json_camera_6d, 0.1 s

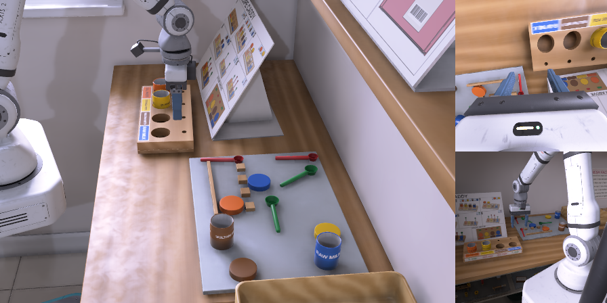R -119 -108 1376, -2 83 56, -6 -56 83, 69. Camera 1626, 1 -83 -55
{"arm": {"position": [-0.119, -0.108, 1.376], "rotation": [-0.998, 0.015, -0.059, -0.057, -0.557, 0.829], "gripper": 0.069}}

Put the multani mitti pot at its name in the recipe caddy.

{"arm": {"position": [-0.101, -0.077, 1.331], "rotation": [-0.999, 0.010, -0.052, -0.049, -0.550, 0.834], "gripper": 0.069}}
